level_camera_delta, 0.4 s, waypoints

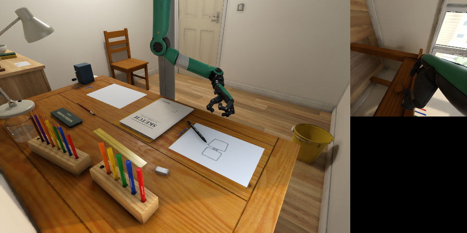R 219 506 830, -55 47 -70, 79 0 -62, 28, tips 24 25 133, 25 91 135, 8 54 93. Camera 580, 0 53 85, 100 0 0

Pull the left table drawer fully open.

R455543449491500508499t501500499i500500500m500500500
